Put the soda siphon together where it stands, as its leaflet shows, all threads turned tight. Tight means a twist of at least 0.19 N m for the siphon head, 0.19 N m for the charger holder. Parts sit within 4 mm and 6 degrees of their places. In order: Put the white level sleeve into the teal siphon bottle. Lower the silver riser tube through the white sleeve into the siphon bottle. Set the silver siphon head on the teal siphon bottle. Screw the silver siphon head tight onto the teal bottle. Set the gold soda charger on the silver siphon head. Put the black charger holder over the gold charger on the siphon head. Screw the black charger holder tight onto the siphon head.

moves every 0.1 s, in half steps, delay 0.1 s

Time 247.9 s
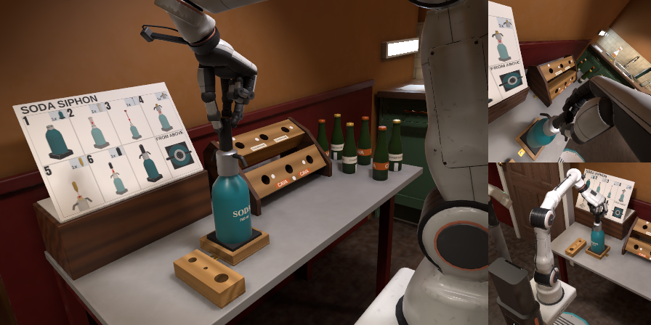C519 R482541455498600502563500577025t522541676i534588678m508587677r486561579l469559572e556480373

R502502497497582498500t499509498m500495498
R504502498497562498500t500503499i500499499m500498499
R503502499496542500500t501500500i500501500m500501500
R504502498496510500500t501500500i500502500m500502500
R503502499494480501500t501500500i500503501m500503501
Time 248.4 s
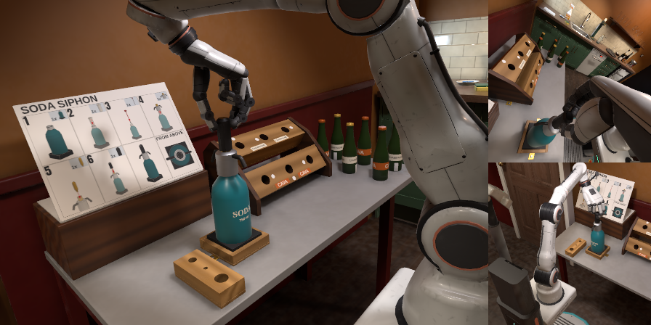C519 R482542455499600502592500540029t521538677i534589677m508587677r486561579l469559572e543486382

R506500499493450503500t501499499i500503500m500503500
R504500500495430504500t500497499i500506500m500507500r500499501l500499501
R504500498494416506500t499494499i500508500m500509500r500500505l500498505
R501498498494408506500m500508501r500498505l501496506
R501498498494404506500t499499501r500497509l501498507
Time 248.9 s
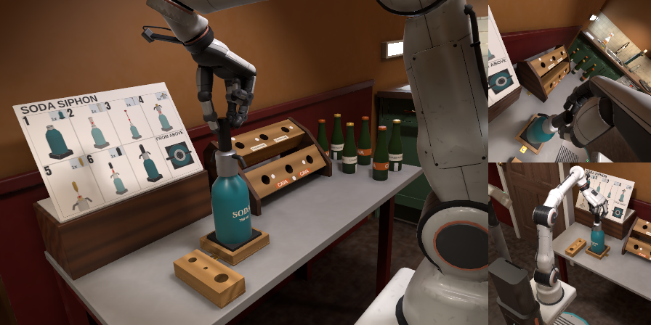C519 R482542455498600495550505587045t522532676i534598678m508597677r486560584l469557576e559480372

R501498498492400505500r500498507
R500496500492404505500r500501505l501500503
R500496500495412504500t500501500r500500503l501500502
R500496500496420502500r500500503l500500503
R498496499496426502500
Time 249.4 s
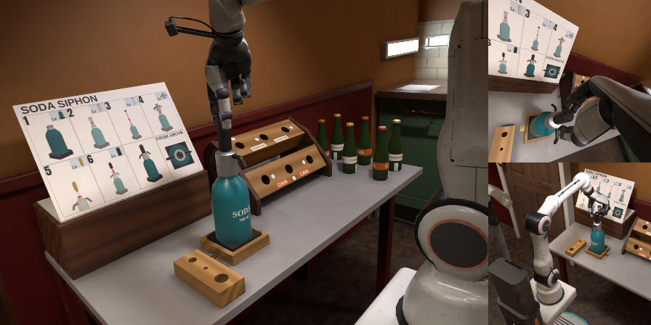C519 R482542455506599488468513594044t522534677i534599678m508599678r486558592l470556582e572478364

R497498501494428501500r500499502l500500502
R497498501496430500500l501500501
R498498499496430500500
R498498499496430500500
R498498499497428498500
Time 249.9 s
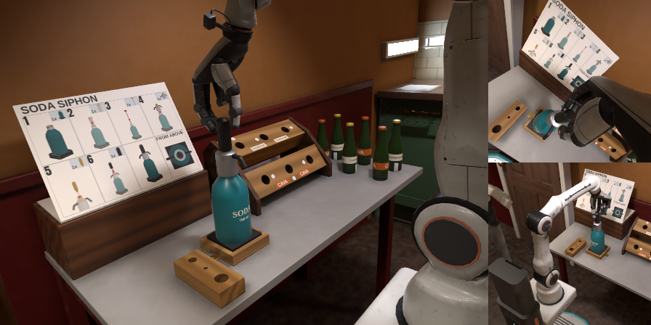C519 R482542455516598491418518554044t522534677i534599678m508599678r486557594l470556584e569478368

R497498498496424495500
R498498496496422495500
R498498496496418495500
R498498496499416494500
R499498494500414493500
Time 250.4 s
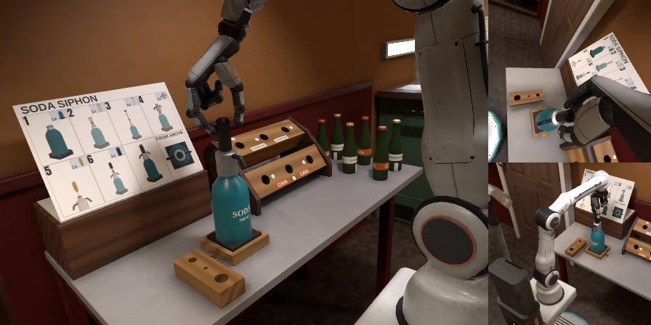C519 R482542455523597505404524485044t522534677i534599678m508599678r486557594l470556584e561481380

R500498493500410493500
R502498494500410493500t500505500i500496500m500496500
R502498494502410494500t500506500m500495500
R502498494502422494500t500506500i500496500m500495500
R500498496500442496500t500505500i500496500m500495500
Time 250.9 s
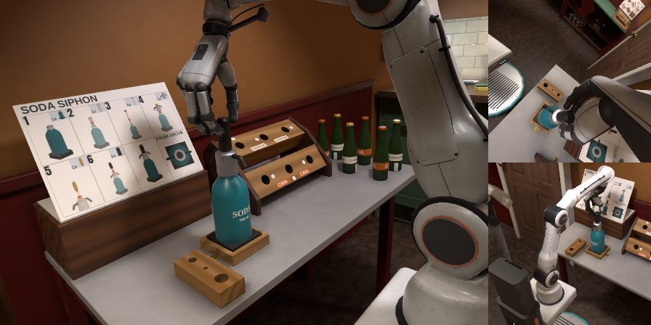C519 R482542455516595526446531422034t522539677i534595678m508594678r486557594l470556584e552485389

R501498498499464497500t500505500i500496500m501500500
R501498498498484499500t499500500i500496500
Rt499501499i499500500m500499499
Rt500506498i500499499m500496499r500500498l500500499
Rt500511497i500497499m500494498r500500496l500500497
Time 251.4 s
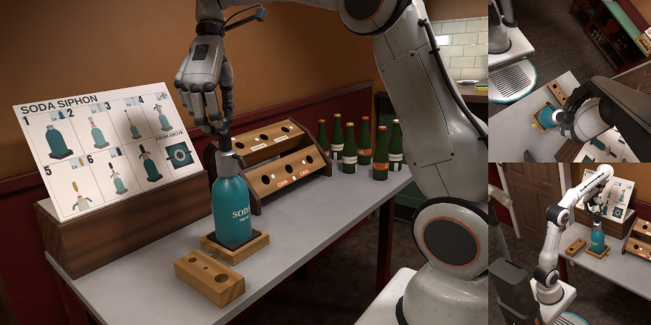C519 R482542455513595528459531414031t522541677i533592678m509594678r486557594l470556584e550486391

R501498498500506500500t501514497i500495499m500493498r500500496l501500496
R501498498500520500500r500500496l501501496
R500498500500538500500i499496499r500500496l501501496
R499498502500562500500r500500496l501501497
R499498502502578501500r499501496l500501497
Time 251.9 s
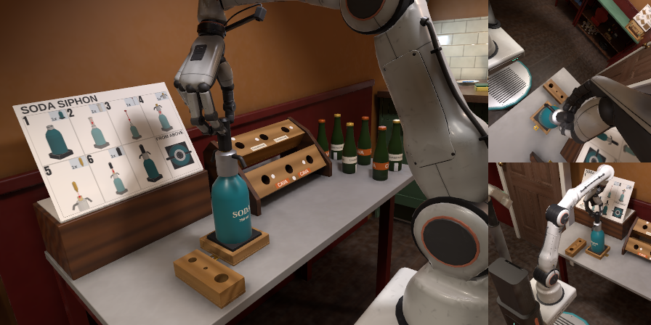C519 R481542455521595523437531428029t522542677i534591678m509593678r487557587l470557578e551485389

R498498503502586501500r499501496l500501497
R500498504503588502500
R501498506503588502500r500501496l500501497
R503498507503584502500
R503500507503584502500
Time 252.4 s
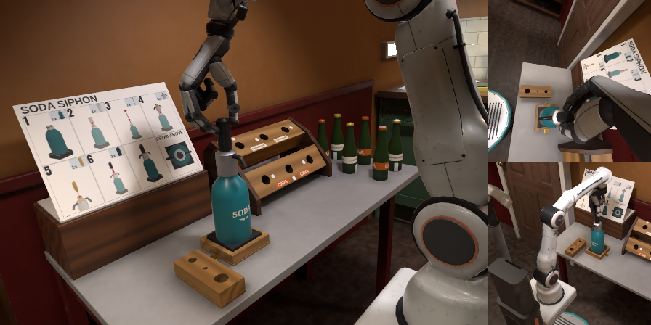C519 R481542455531595500405531496029t522542677i534591678m509594678r486558581l469559573e558482382

R504500505503584502500r500502499l500501499
R506498506503584499500
R507498507503586499500
R507500507503584499500m499492498r499502499
R507500504503584499500
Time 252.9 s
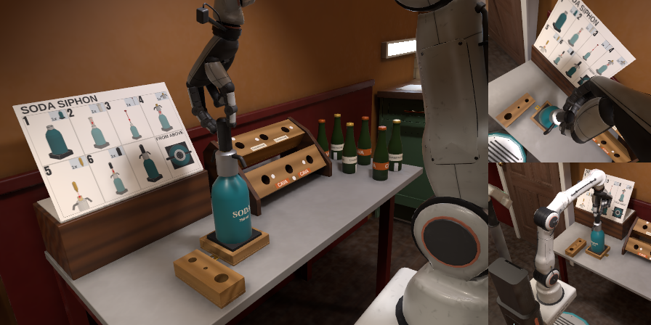C519 R481542455522595478431531566029t522542677i534591678m509594678r486560580l469560572e563480375

R508500503501586498500
R509500501501588498500
R511500502500592500500
R510500499498596499500
R510500499499600497500
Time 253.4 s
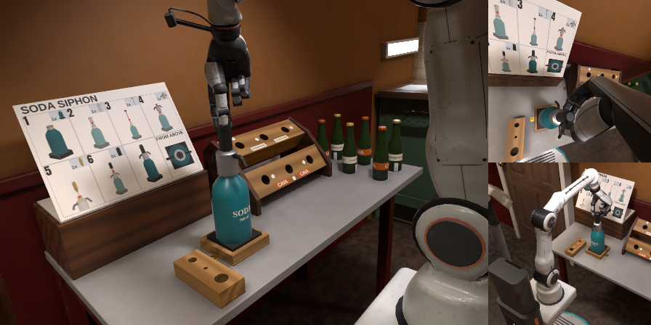C519 R482542455497595470504530595029t522543677i534591678m509593678r486561580l469560572e563479373

R508500498499604497500
R510500495497608498500
R509500494496612500500
R507500493496612500500
R505502492496612500500
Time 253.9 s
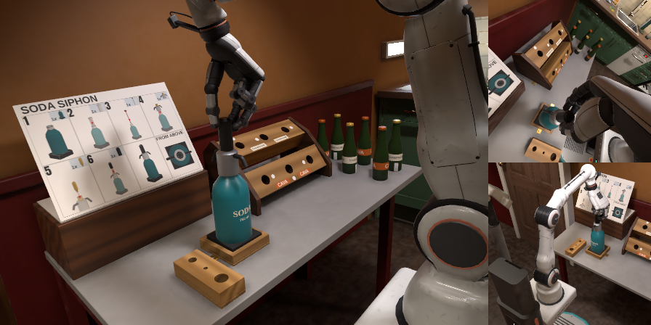C519 R482542455472595487584531545029t522542677i534591678m509593678r486561580l469560572e555482378

R504502491496610500500
R501500491496612500500
R500500493496612502500
R500500493496608502500
R500500493496602502500
